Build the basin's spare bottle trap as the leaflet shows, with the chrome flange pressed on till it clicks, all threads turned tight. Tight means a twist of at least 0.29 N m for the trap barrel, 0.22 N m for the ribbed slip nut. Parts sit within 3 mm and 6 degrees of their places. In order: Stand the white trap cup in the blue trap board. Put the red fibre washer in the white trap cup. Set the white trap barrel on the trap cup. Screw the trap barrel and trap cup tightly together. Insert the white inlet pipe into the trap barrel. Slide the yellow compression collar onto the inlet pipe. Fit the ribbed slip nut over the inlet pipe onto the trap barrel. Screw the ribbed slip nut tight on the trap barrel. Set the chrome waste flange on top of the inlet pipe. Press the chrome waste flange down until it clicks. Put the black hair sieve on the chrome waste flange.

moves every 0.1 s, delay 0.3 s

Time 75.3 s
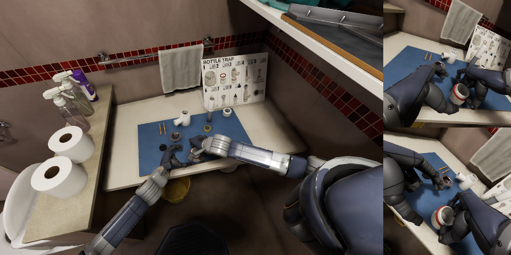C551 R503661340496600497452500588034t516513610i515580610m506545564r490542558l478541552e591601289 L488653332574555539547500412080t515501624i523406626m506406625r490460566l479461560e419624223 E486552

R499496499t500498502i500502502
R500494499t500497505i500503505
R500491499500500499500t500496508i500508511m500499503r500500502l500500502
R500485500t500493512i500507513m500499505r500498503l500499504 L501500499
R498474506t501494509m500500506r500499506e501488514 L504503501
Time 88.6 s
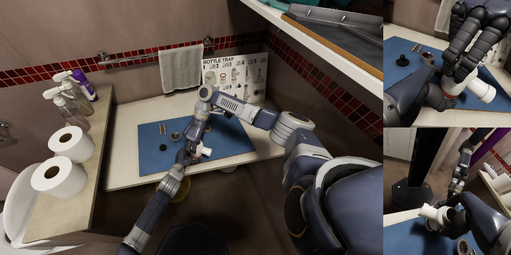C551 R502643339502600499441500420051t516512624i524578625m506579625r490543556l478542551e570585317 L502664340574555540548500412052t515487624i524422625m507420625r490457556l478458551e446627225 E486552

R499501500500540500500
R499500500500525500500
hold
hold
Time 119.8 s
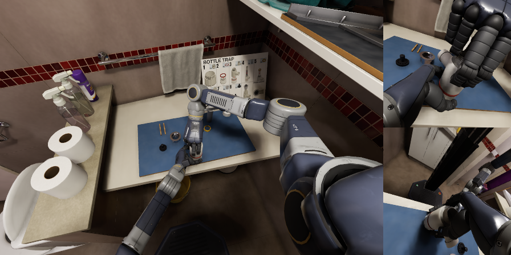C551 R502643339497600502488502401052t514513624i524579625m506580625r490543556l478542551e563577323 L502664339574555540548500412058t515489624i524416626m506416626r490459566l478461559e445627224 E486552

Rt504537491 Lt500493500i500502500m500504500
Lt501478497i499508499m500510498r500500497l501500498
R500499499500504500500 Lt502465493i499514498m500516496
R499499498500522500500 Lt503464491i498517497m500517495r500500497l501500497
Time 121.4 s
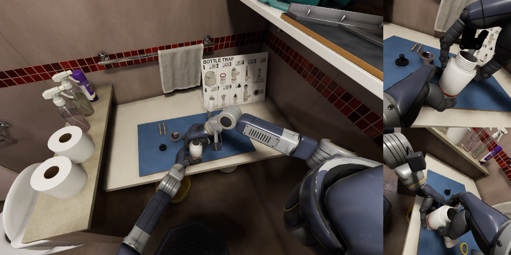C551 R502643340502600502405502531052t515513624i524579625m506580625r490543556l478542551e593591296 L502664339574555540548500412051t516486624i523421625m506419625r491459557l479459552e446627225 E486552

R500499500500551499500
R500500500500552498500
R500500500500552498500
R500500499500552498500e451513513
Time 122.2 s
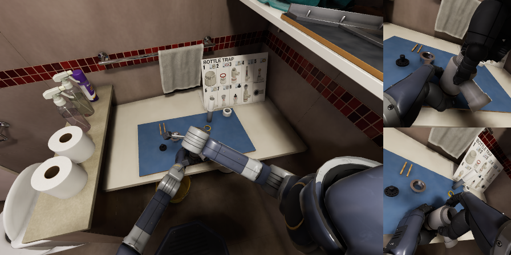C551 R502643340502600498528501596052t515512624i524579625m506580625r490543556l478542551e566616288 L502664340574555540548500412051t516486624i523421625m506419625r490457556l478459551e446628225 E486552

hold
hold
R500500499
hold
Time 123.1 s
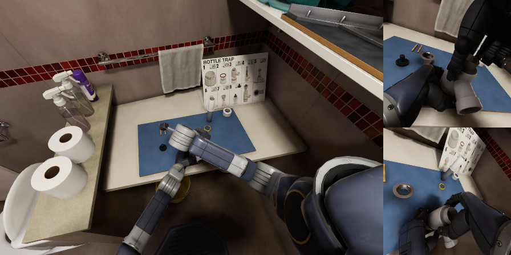C551 R502643340501600498552501585052t515512624i524579625m506579625r490543556l478542551e557617291 L502664340574555540548500412051t516486624i524421625m506419625r490457556l478459551e446627225 E486552

Lt501500500i500501500m500501500
Lt500501500i500498500m500499500
Lt500502500i500497500m500497500
Lt500502500i500496500m500496500
Lt500508500i500492500m500492500r500501502l500501501
Li500495500m500495500r500503503l501503503
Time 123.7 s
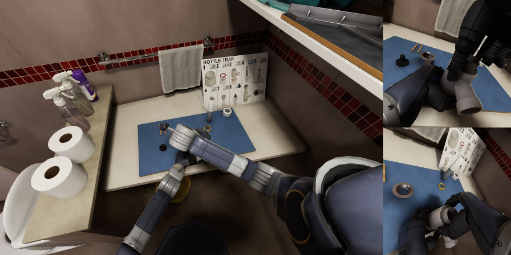C551 R503643340501600498552501585052t515512624i524579625m506579625r490543556l478542551e557617291 L502664340574555540548500412056t515489624i524419625m506417625r490457556l478459551e446627225 E486552

Lt500504500m500499500r500502506l501502505
R499499499500488500500e511499500 Lt500499500r500501504
R499499499499467500500 L501500497r500500503
R500499499499453500500e540497483 Lr500500502l500499503
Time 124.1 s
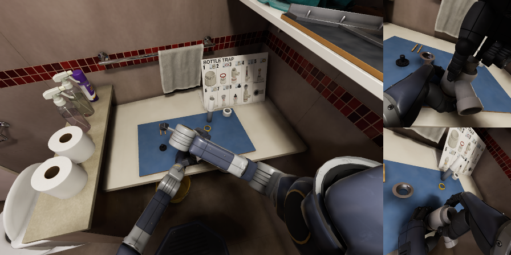C551 R503644340502600498552501585052t516512624i524579625m506579625r490543556l478542551e557617291 L502664340574555540548500412070t515496624i524412625m506411625r490460558l478461553e446627225 E486552

R500499498500449500500e545490484 L501499497m501501500r500500502l500500504
R499498498501449501500e547483491 Lr500500502l500500502
R499499498500449501500 Lr500500502l500500501
R499499498500449500500 Lr500500502l501500501
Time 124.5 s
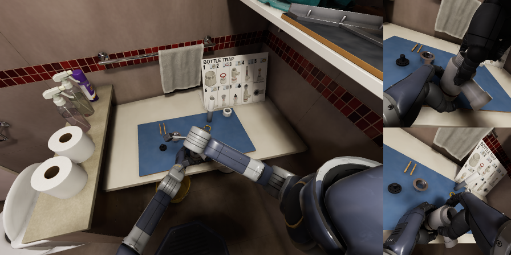C551 R502644340504600498502502600052t516512624i524579625m506579625r490543556l478542551e567616287 L502664339574555540548500412067t515494624i524413625m506412625r490460563l478461557e445628225 E486552

R500499498500450501500
R500499498499451501500
R500498499499454501500
R500498500500455501500
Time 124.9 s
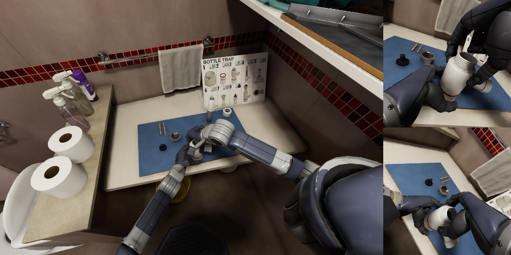C551 R502644340504600501430502572052t516513624i524579625m506579625r490543556l478542551e586606287 L502664339574555540548500412067t515494624i524413625m507413625r490460565l479461559e445627225 E486552

R499497500500454501500
R499497499500453501500
R499498499500451501500
R500499498500449500500e468488533
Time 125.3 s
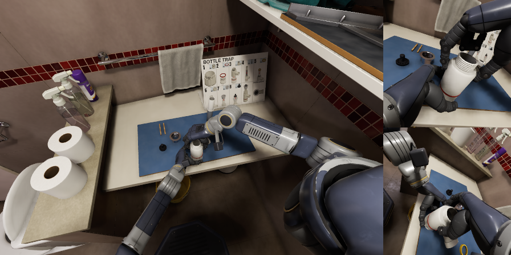C551 R502644340503600503400503509052t516512624i524579625m506579625r490543556l478542551e593590297 L502664339574555540548500412067t515494624i524413625m507413625r490460566l479461560e445627224 E486552

R500498499500449500500
R500498499500449500500t502537490e460484531
R500499499500448500500
R500499499500451500500e457484523
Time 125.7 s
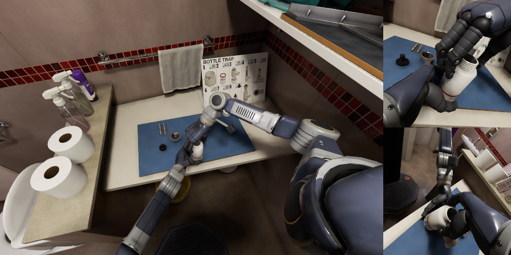C551 R503644339500600503422502437052t516512624i524579625m506579625r490543556l478542551e583586309 L502664339574555540548500412067t515494624i524413625m507413625r490460566l479461560e445627224 E486552

R500499499500469500500
R500499499500489500500
hold
hold
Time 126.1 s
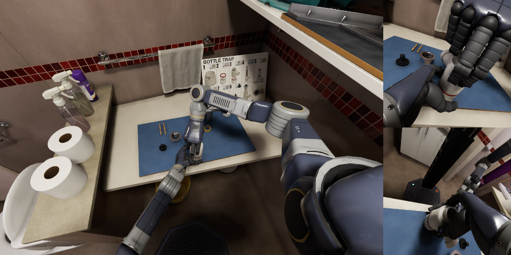C551 R503643339498600502484501401052t515513624i524579625m506580625r490543556l478542551e566579321 L503664339574555540548500412067t515494624i524413625m507413625r490460566l479461560e445628224 E486552

hold
hold
hold
hold
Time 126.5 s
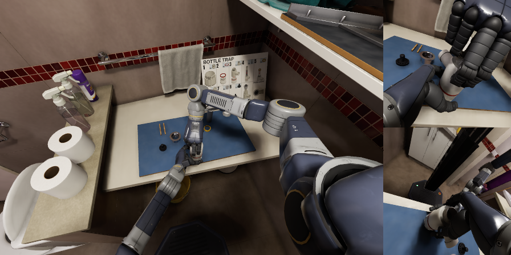C551 R503643339497600502488501401052t515513624i524579625m506580625r490543556l478542551e563578322 L502664339574555540548500412067t515494624i524413625m507413625r490460566l479461560e445627224 E486552

hold
Lt500495500i500505500m500505500
hold
R499498499 Li500505500m500505500
Lt500496500i500505500m499500500
R500499499501500500500 Lt500496500i500505500
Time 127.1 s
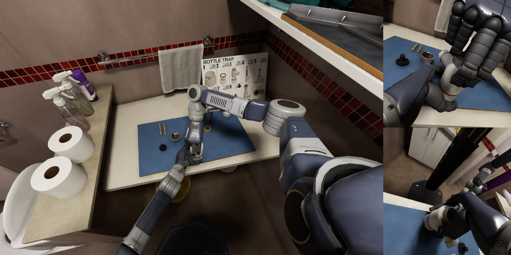C551 R503643339498600502488501401052t515513624i524579625m506580625r490543556l478542551e563578322 L502664339574555540548500412062t515492624i524415625m507415625r490460566l479461560e445627224 E486552

R500499499 Lt499500500i500501500m500501500
Lt500489499i499506500m500507499r500500499l500500499
Lt501475496i499513498m500514497r500500497l500500497
Lt503464491i498519497m500518495
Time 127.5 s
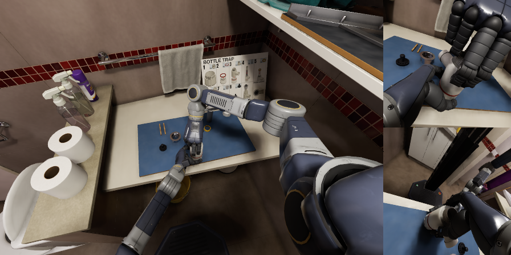C551 R503643339498600502488502401052t515513624i524579625m506580625r490543556l478542551e563578322 L502664339574555540548500412057t515489624i524419626m506416626r490460566l479461560e445627224 E486552

Lr500500497l501500497
R499499499501510500500 L499499499t503464490i498520496m499519495r500500497l501499497
R499499498501530500500e524509489 L499499500t503464491
R499499498500545500500 Lr500500497l500500498
R500499498500550500500e540515475 Lr500499497l500500498
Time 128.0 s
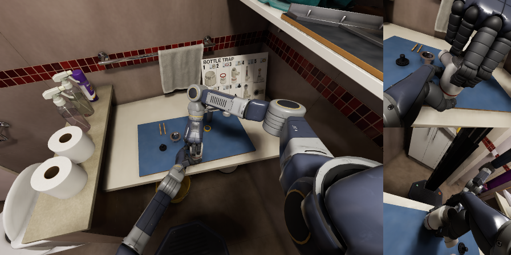C551 R503643339498600502488502401052t515513624i524579625m506580625r490543556l478542551e563578322 L502664339574555540548500412052t515486624i524420625m506418625r490460563l479461557e445627224 E486552

R499499498501551500500e540512472
R498499499500551500500 Lt504463490i499519497r500499498l500499498
R498499499500550500500e531511470
R499499499500549500500 L498499499
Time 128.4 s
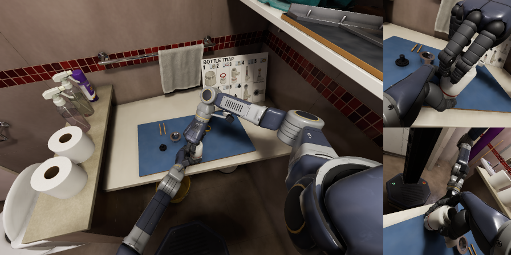C551 R502643339500600503434502424052t514513624i524579625m506580625r490543556l478542551e577583314 L502664339574555540548500412052t515487624i523421625m506419625r490460559l479460554e445627224 E486552

R499500499500548500500e517517470 Lr499499499l500499499
R499500499500546500500e508523471
R499500499500545500500t505537490i498481496
R499500500500546499500 Lt503463490m500518496r500498499
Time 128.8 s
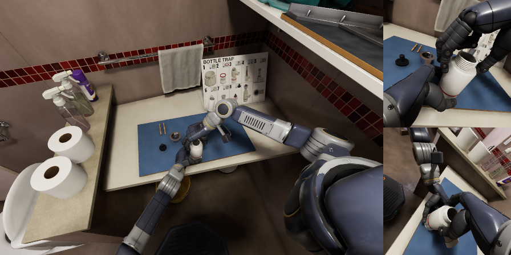C551 R502643339502600503400502492052t514513624i524579625m506580625r490543556l478542551e591588301 L502664339574555540548500412052t516487624i524421625m506419625r491459557l479459552e445627225 E486552

R499500500500548499500
R499500500500550499500
R500500500500551499500
R501500500500552499500
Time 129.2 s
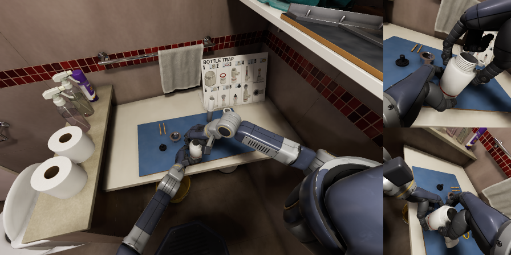C551 R502643340502600501418501558052t514513624i524579625m506580625r490543556l478542551e591599290 L502664340574555540548500412052t516487624i524421625m506419625r490458556l478458551e445627225 E486552

R501500499499552499500e451520506
R501501499499551498500
R501501498499549498500e456503521
R501500497500532499500
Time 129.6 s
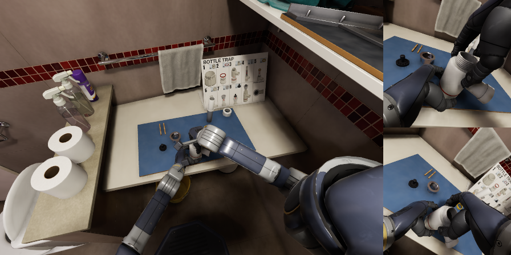C551 R502643341501600500482500598052t515512624i524579625m506580625r490543556l478542551e575615284 L502664340574555540548500412052t516487624i524420625m506419625r490457556l478458551e445627225 E486552

R500500497500511499500
R500500498499502499500
hold
hold
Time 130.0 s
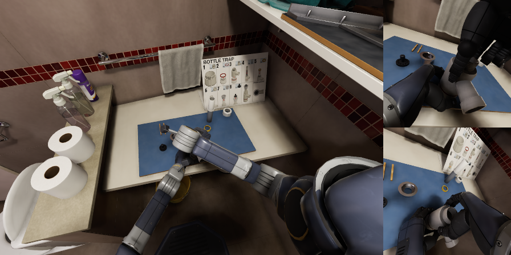C551 R502643340500600499546501589052t514513624i524579625m506580625r490543556l478542551e559617289 L502664339574555540548500412052t515487624i524421625m506419625r490457556l478458551e446627224 E486552

R500499499
Rt507537490
hold
L501499500
R501499499
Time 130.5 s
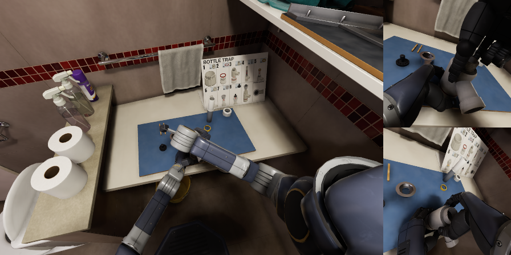C551 R502644340501600498547501588052t514512624i524578625m507580625r490543556l478542551e558617290 L502664339574555540548500412052t515487624i524421625m506419625r490457556l478458551e445627225 E486552

R501499499499501500500
hold
hold
Lt502479497i498511499m500511498
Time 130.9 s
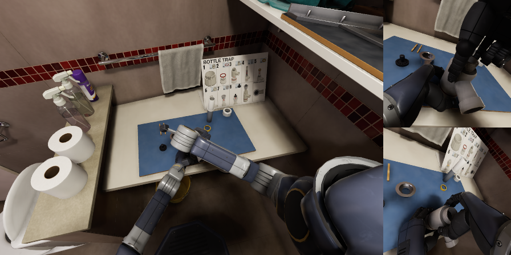C551 R502643340501600498547501588052t515512624i524578625m507580625r490543556l478542551e558617290 L502664339574555540547500412052t515487624i524421625m506419625r490457556l478458551e446627225 E486552

Lt500498500i500501500m500501500
Lt500501500i500499500m500499500
Lt500502500i500497500m500497500
Lt500503500i500496500m500496500
Lt500508500i500493500m500493500r500501502l500501501
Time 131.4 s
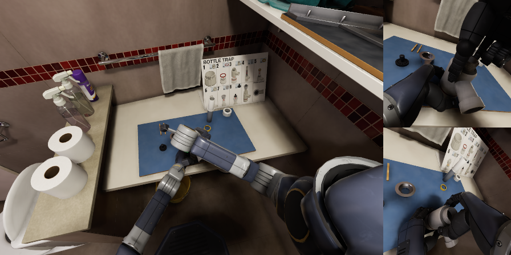C551 R503643340502600498548501588052t515512624i524578625m507580625r490543556l478542551e558617290 L502664339574555540547500412054t515488625i524420626m506418625r490457556l478458551e446627225 E486552

Lt500506500i500495500m500495500r500502504l501502503
Lt500503500m500499500r500504505l501502505
R499499499500491500500t501537490m500483495 Lt501499500r500502506l500500504
R499499499500472500500e523501487 L500500497r500500504l500500503
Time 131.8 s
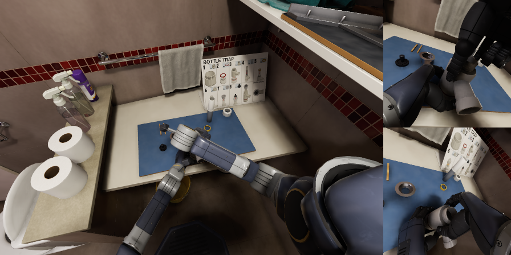C551 R503643340501600497548502588052t518512624i524579625m506579625r490543556l478542551e558617290 L502664340574555540548500412063t515492625i524415626m506414625r490457556l478459551e446627225 E486552

R500499498500458500500e536499482 L501499497t500499500r500499503
R500499497501454501500e540494484 L501499498r500500502l500500502
R499499498501454501500 Lr500500502
R499499498500454500500e541479499 Lr500500502
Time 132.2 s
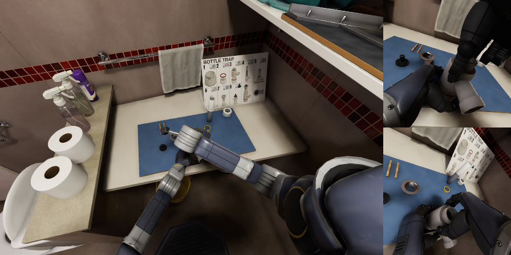C551 R502644340502600497530502595052t518512624i524579625m506579625r490543556l478542551e563617288 L503664339574555540548500412068t515495625i524412626m506412625r490460563l478460556e446627224 E486552

R499499498500454500500 Ll501500501
R499499498500454501500t501537490
R500499498499454501500
R500498498499454500500 Ll500501501
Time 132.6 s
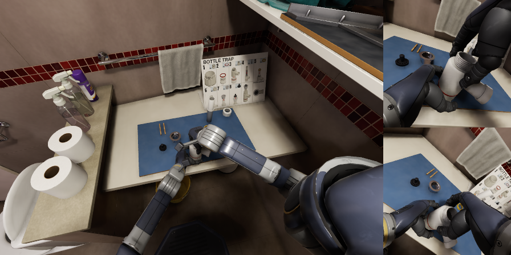C551 R502644340504600500460501592052t517512624i524579625m506579625r490543556l478542551e580612284 L502664339574555540548500412067t515494625i524412626m506412625r490460565l478460558e446627225 E486552

R500498499500454501500
R499498499500453501500
R498497499500462501500
R498497499500481501500
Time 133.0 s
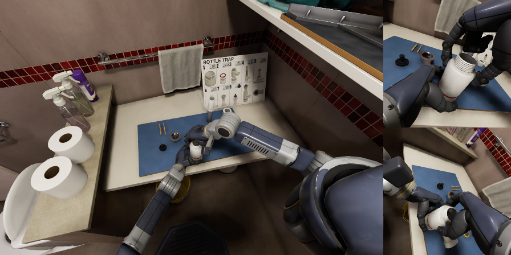C551 R502644339504600501410503544052t516512624i524579625m506579625r490543556l478542551e592596292 L502664339574555540548500412067t515494625i524412626m506412625r490460566l479460559e446627225 E486552

hold
R500499499
Rt501537490
hold
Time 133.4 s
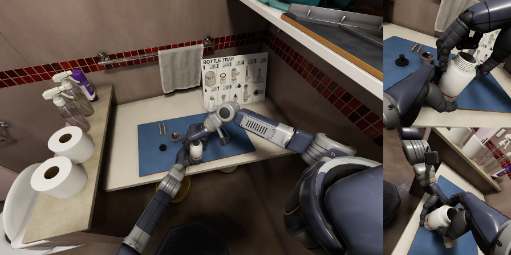C551 R502644339501600503400501493052t516512624i524579625m506579625r490543556l478542551e591590300 L503664339574555540548500412067t515494625i524412626m506412625r490460566l479461560e446627224 E486552

hold
L499500497
R499500499
hold
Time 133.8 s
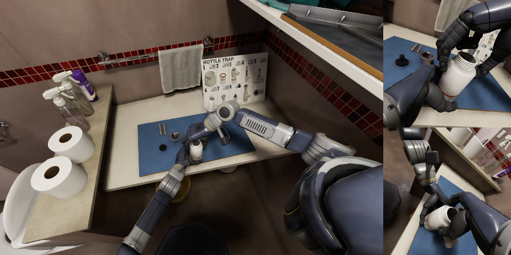C551 R502644339501600503400501493052t515513624i524579625m506580625r490543556l478542551e591590300 L502664339574555540548500412067t515494625i524412626m506412625r490460566l479461560e446627225 E486552

hold
hold
R500499499500500501500 Lt500496500i500504500m500505500
R501500499
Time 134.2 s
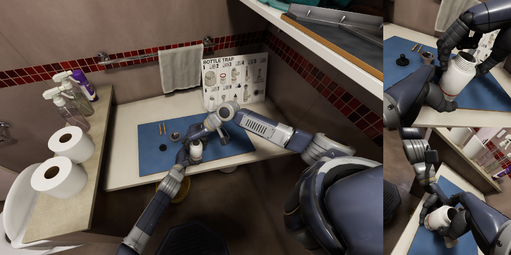C551 R502644340501600503400501493052t515513624i524579625m507580625r490543556l478542551e591590300 L502664339574555540548500412067t515494625i524412626m506412625r490460566l479461560e445627224 E486552

L499499499t500496500i500504500m500505500
L499499500t500496500i500504500m500505500
Lt500496500i500505500m500505500
Lt500501500i500505500m500501500
Li500505500
